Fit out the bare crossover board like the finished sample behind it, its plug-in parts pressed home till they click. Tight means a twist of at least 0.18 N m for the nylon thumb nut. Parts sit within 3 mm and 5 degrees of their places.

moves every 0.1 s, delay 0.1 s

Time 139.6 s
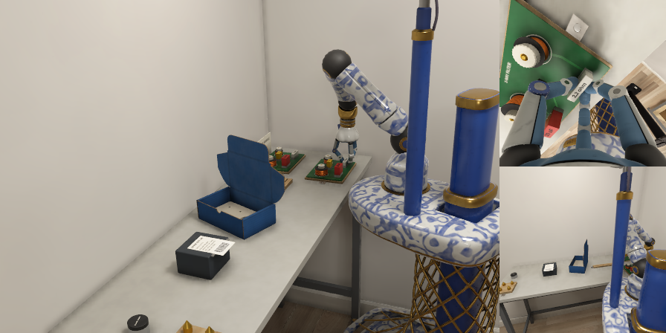C521 R586699756498600500593502464007t500485644i503508643m494508642e566588694

R500503500
R500502500
R500501500
hold
R500502500500500500500
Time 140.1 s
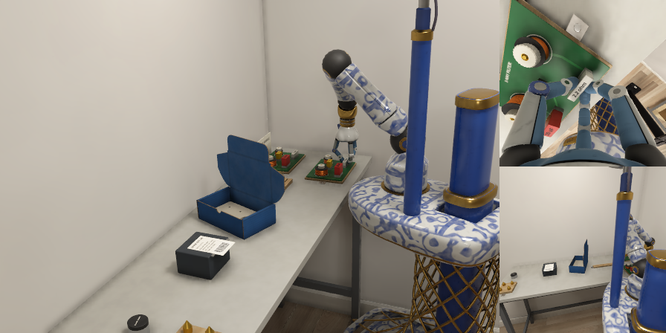C521 R586699756498600500593501464007t500484645i503508643m494508642e567588693

hold
Rt500526484i474480474m525482477
Rt500509496i490492493m510493494
R500501500t500499500i500500501m500500501
Rt500499500i501500500m499501500
Rt500499500i501500500m499501500
Rt500498499i501500499m499501499
Rt500494500i507502500m494502500
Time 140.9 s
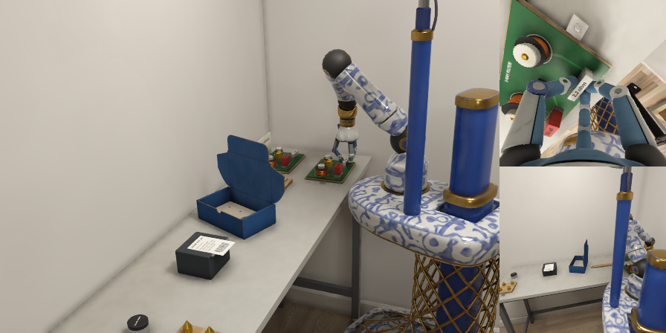C521 R586699756498600499593501464013t500482645i505510644m491510643e567588693

Rt500485501i520507501m486505502
Rt500481502i529512501m481508503
Rt500485501i525509501m482508503
Rt500493501i513504502m487506502
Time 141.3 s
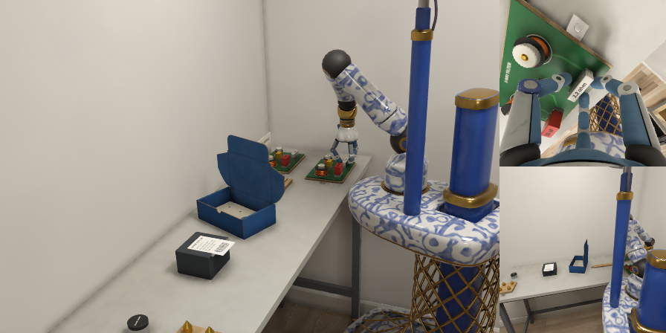C521 R586699756499600499593501464052t500464646i529519645m475516646e567588693

Ri504500501
R500498500
R500489500i499499500m498500500
R500478500
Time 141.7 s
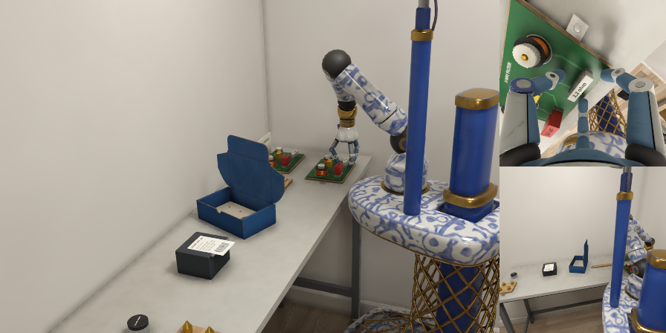C521 R586697756499600499593501464060t500462647i533519646m468519647e567587692

R500463499
R501450500
R501442500e515483477
R501439500
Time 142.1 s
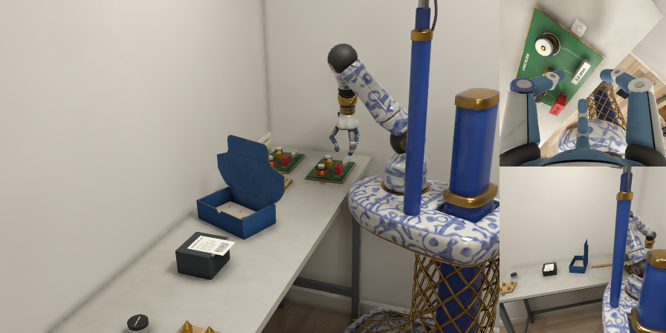C521 R586680756498600500593501464060t500462647i533519646m467519647e573579683

R501438500
R501438499
R502438497499500500500
R503439494
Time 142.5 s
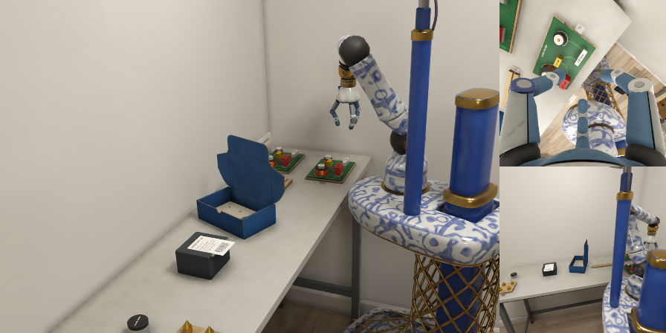C521 R587649755498600500593502464060t500462647i533519646m467519647e581573675

R505443490
R506451485
R507471480
R508492477
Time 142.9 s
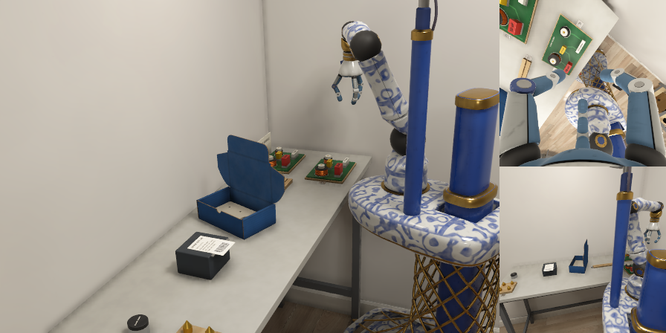C521 R589630750498600500593502464060t500462647i533519646m467519647e586570667

R508517478
R506538481
R504552487
R503558492e496502500
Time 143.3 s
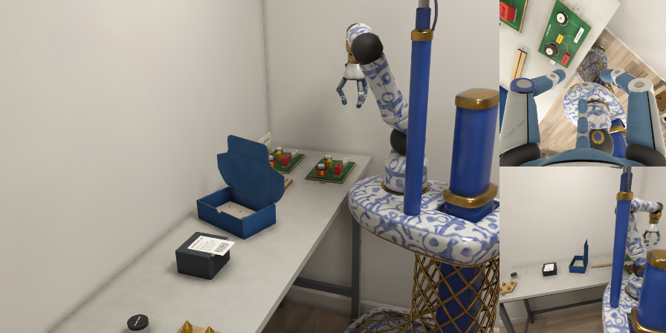C521 R592644741499600499593501464060t500462647i533519646m467519647e583572660

R502558496
R502552498
R501539499
R500526500
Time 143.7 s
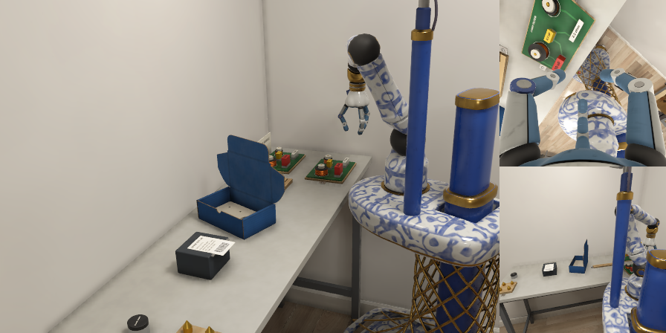C521 R592665739499600499593501464060t500462647i533519646m467519647e582572665

R500513500
hold
hold
hold
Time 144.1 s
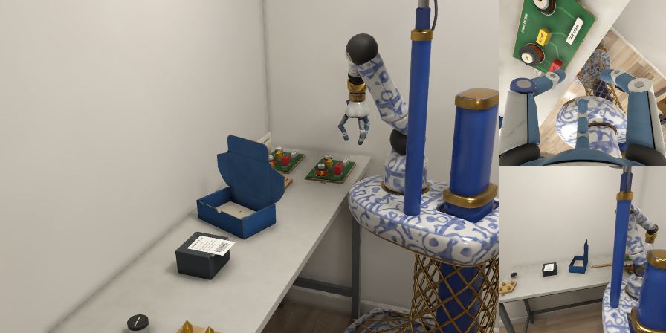C521 R592670739499600499593501464060t500462647i533519646m467519647e582572666

hold
hold
hold
hold
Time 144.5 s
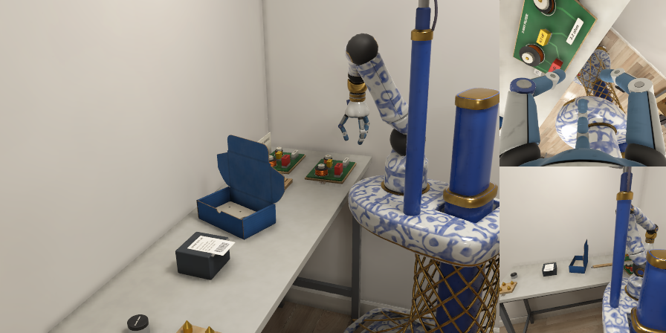C521 R592670739499600499593501464060t500462647i533519646m467519647e582572666

hold
hold
hold
hold
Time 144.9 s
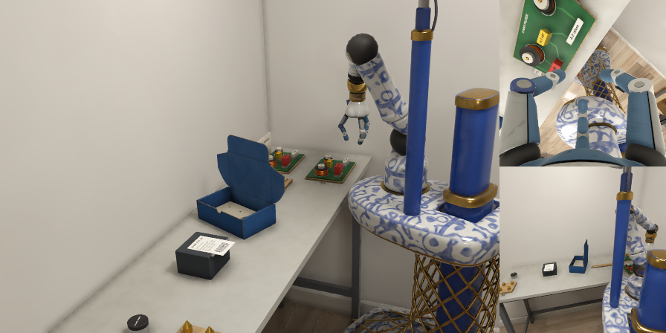C521 R592670739499600499593501464060t500462647i533519646m467519647e582572666

done
